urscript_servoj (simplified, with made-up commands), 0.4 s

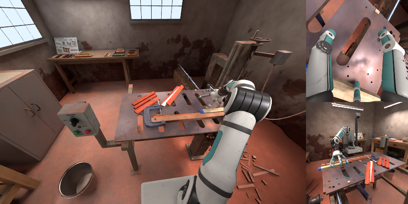R joints 40 36 78 29 44 52, 673 -402 57, 53 0 -85, -27 -95 -16, 158, tips 0 -90 147, 86 -28 147, 53 73 147, -52 72 147, -86 -28 147. Torso joints 474. Base. Head -7 40. Camera 27 174 630, 76 -9 -64, -12 -99 0
servoj([0.6950, 0.6329, 1.3610, 0.5018, 0.7662, 0.9031])
rq_move(0)
set_thumb([0.000, -0.090, 0.147])
set_index([0.086, -0.028, 0.147])
set_middle([0.053, 0.073, 0.147])
set_ring([-0.052, 0.072, 0.147])
set_little([-0.086, -0.028, 0.147])
set_torso([0.474])
set_base([0.000, 0.000, 0.0000])
set_head([-0.1222, 0.6970])

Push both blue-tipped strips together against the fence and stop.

servoj([0.7097, 0.6022, 1.4038, 0.4816, 0.7776, 0.9015])
set_index([0.085, -0.028, 0.147])
set_ring([-0.053, 0.073, 0.147])
set_little([-0.085, -0.028, 0.147])
set_base([0.000, 0.000, 0.0005])
